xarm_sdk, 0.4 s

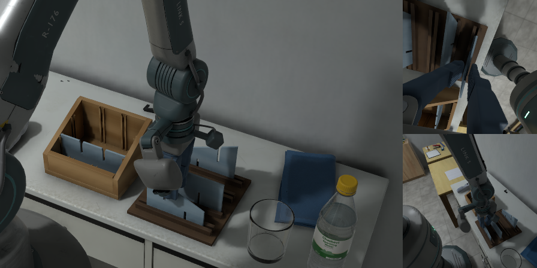R 423 -104 82, -2 0 -100, -100 3 2, 14. Camera -361 -442 880, 74 27 -61, 39 -92 6
arm.set_servo_cartesian([423.0, -103.7, 82.2, 178.8, 0.1, -91.9])
arm.set_gripper_position(132)

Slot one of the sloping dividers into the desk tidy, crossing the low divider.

arm.set_servo_cartesian([425.2, -103.1, 70.3, 178.9, 0.1, -91.9])
